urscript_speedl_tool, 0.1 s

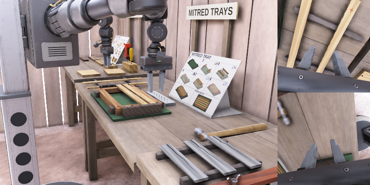R 65 247 976, 0 100 0, -94 0 -33, 32. L -210 283 1773, 0 100 0, -52 0 85, 43. Base. Camera 434, 0 26 97, 100 0 0

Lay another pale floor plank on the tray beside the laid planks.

speedl(in_tool([-0.003, 0.001, -0.002, 0.00, 0.00, 0.00]), a=5) # right
rq_move(181) # right
speedl(in_tool([-0.005, 0.109, -0.012, -0.01, -0.01, 0.35]), a=5) # left
rq_move(156) # left
set_base([0.000, 0.000, 0.00])
